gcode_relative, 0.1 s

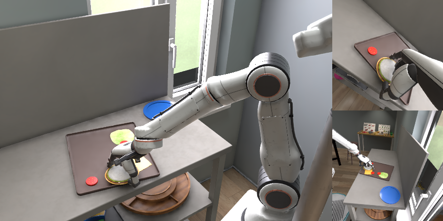R 558 166 16, -5 1 -100, 98 -19 -5, 64, tips 23 31 156, 33 171 166, 9 62 105, -20 180 159, -30 56 85. Camera -138 759 907, 55 -64 -54, -75 -66 2

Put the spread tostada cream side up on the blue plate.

G91 G1 X0.0 Y0.0 Z0.0 A0.0 B0.0 C0.0 S61.4
